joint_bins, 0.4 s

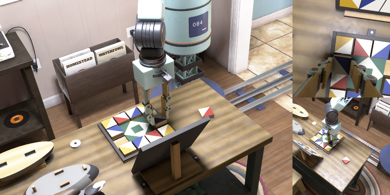R joints 42 52 93 0 35 -41, 654 -565 64, -1 0 -100, -1 -100 0, 47. Torso joints 147. Camera 1565 -1041 944, -71 34 -61, 49 87 -9

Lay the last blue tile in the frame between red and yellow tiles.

128 131 129 127 123 127 60 128
